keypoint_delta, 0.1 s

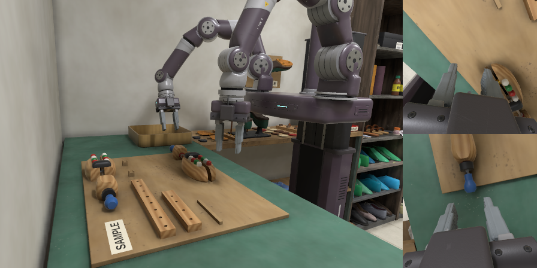R -124 187 1071, 17 91 -37, -91 1 -41, 44. L 78 167 672, 0 100 0, -94 0 34, 41. Base. Camera 298, 1 19 98, 100 -3 0

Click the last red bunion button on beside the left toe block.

done
